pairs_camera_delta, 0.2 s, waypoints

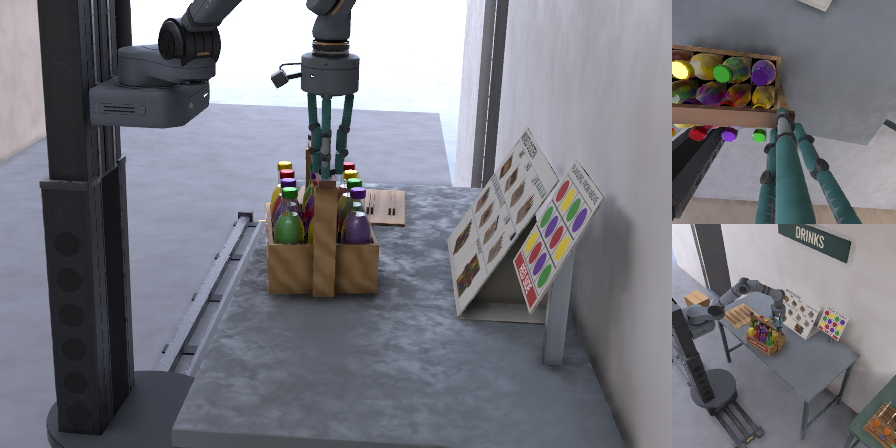R -16 -100 1646, -3 95 32, 80 21 -56, 29. Base. Camera 660, 3 -95 -31

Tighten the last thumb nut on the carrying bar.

position x=+0 y=+0 z=+0 rotation rx=-0.7 ry=+23.3 rz=+7.6 grip=-5 | base forward=+0 left=+0 turn_left=+0.0
